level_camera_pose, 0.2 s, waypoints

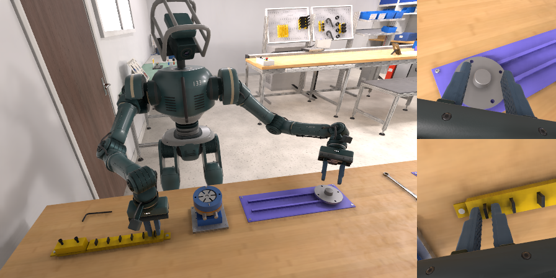R -196 569 439, -1 100 0, -99 -1 -13, 15. L 437 527 610, -38 56 -73, -89 1 46, 42. Base. Camera 604, -2 48 87, 100 4 0
R451642360499600500401499487015 L609632403462556427411501546042 B500500500

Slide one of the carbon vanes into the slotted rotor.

L609632403462556427411501547042
